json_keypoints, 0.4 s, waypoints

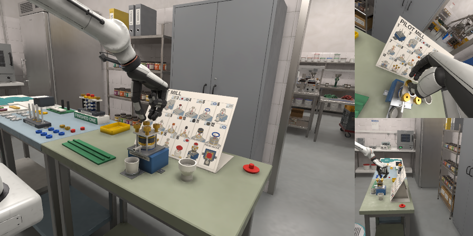R 549 -123 187, 1 0 -100, 98 -18 1, 18, tips 22 49 175, 33 89 177, 9 88 176, -14 57 92, -30 55 83. Base. Camera 3 -631 371, 80 55 -25, 57 -82 5
{"arm": {"points": [548.1, -122.6, 306.9, 530.2, -119.6, 186.8, 567.4, -126.5, 187.1], "thumb": [22.1, 49.2, 174.6], "index": [32.9, 89.0, 177.2], "middle": [9.0, 87.8, 176.4], "ring": [-14.0, 57.0, 92.3], "little": [-30.4, 55.5, 83.0]}, "base": [0.0, 0.0, 0.000]}

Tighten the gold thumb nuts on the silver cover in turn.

{"arm": {"points": [544.5, -119.0, 288.5, 522.7, -115.5, 168.6, 566.1, -122.1, 168.5], "thumb": [21.6, 45.4, 176.7], "index": [33.2, 89.1, 178.6], "middle": [9.0, 88.4, 178.4], "ring": [-13.7, 57.5, 93.4], "little": [-29.6, 55.0, 84.5]}, "base": [0.2, -0.2, 0.000]}
